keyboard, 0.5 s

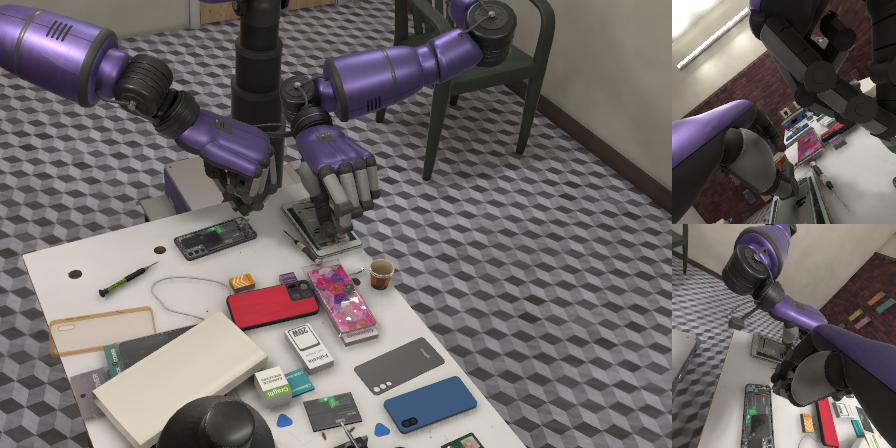R -107 1029 1297, 8 100 2, 99 -8 11, 0, tips 28 73 217, 42 89 220, 10 87 218, -18 75 98, -39 73 89. L 93 1066 1246, 25 78 -57, -31 62 72, 12, tips 29 -54 196, 30 -110 198, 11 -76 130, -17 -70 116, -37 -69 104. Camera 1126, 5 64 77, 100 -8 0

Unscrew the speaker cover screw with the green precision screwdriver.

R> d2 r1 s5 q31 L> x1
